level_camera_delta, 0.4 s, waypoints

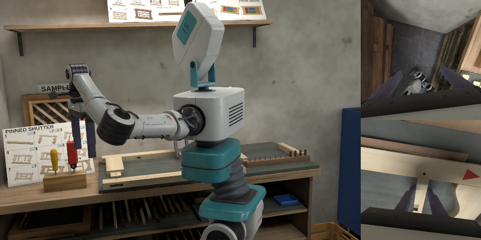R -10 581 1969, 6 96 -26, 98 0 22, 48. L -337 314 1172, 0 100 0, -57 0 82, 128. Base. Camera 620, -1 19 98, 100 4 0

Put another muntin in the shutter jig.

R503467500 B500500500
